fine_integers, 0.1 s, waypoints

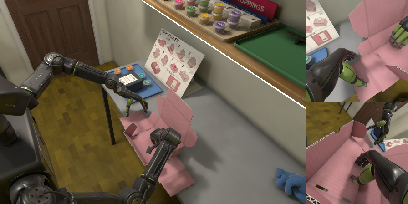R 565 -36 818, 15 2 -99, -6 100 1, 44, tips 15 17 124, 21 76 125, 4 76 126, -13 77 121, -27 79 109. L 568 203 846, -10 -38 -92, -98 17 4, 93, tips 15 7 124, 21 -101 126, 4 -101 125, -13 -102 121, -28 -99 105. Base. Camera 188 -631 1775, 37 63 -68, 87 -50 0
56542,-3628,81828,-905,29934,289,4389,1489,1714,12450,2101,7606,12541,390,7600,12575,-1282,7713,12128,-2741,7881,10901,56804,20259,84617,18026,-21310,3212,9302,1544,718,12428,2089,-10113,12573,398,-10055,12539,-1264,-10150,12140,-2784,-9906,10483,0,0,0

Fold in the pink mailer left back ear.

56410,-3609,79818,-887,30087,223,4054,1663,2375,12411,2115,8183,12607,388,7519,12430,-1284,7696,12125,-2736,7866,10902,58911,21031,84628,16496,-22047,2902,9353,1575,788,12448,2087,-10112,12574,400,-10070,12539,-1260,-10169,12195,-2768,-9847,10519,7,-2,0
